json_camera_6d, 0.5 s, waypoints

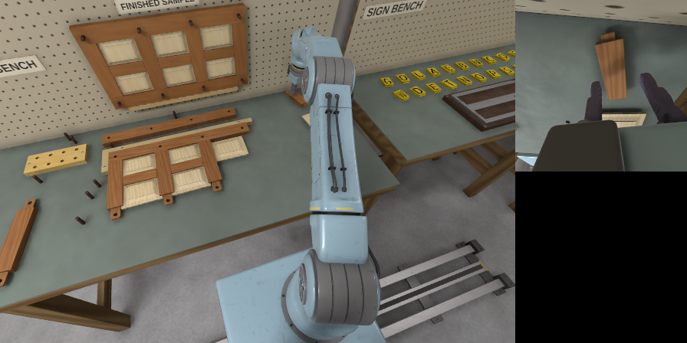R 140 -307 955, -7 52 85, 82 -45 34, 51. Base. Camera 635, 0 -59 -81
{"arm": {"position": [0.140, -0.307, 0.955], "rotation": [-0.563, -0.727, 0.393, 0.823, -0.453, 0.343], "gripper": 0.051}, "base": [0.000, 0.000, 0.000]}

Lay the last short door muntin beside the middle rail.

{"arm": {"position": [0.140, -0.296, 0.972], "rotation": [-0.566, -0.726, 0.391, 0.822, -0.457, 0.341], "gripper": 0.051}, "base": [0.000, 0.000, 0.000]}
